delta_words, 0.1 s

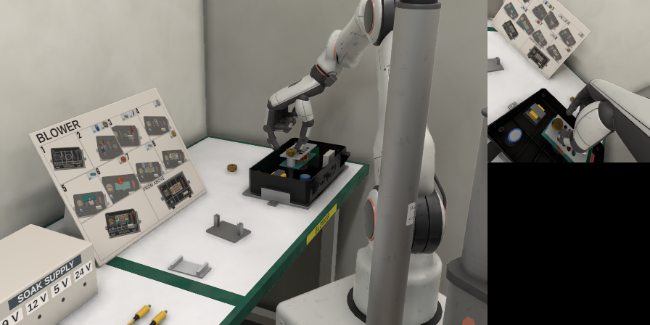R 115 522 1439, 0 100 0, -96 0 28, 22, tips 21 36 176, 21 97 178, 9 61 105, -14 57 94, -30 55 85. Camera 632, 0 37 93, 100 0 0

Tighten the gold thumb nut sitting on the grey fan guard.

R right 10 near 19 tipaway 0t501500500i499499500m500500500r500500499l501500500
